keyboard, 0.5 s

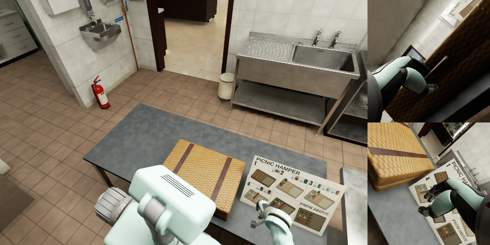R 305 933 346, 0 100 0, 13 0 99, 22, tips 13 22 104, 18 56 105, 3 57 105. L -43 1064 462, 32 72 62, -33 70 -64, 22, tips 13 -22 104, 18 -57 105, 3 -57 105. Base. Camera 1944, -3 70 71, 100 5 0

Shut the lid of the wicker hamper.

L> a2 r8 s5 middle 0 -1 0
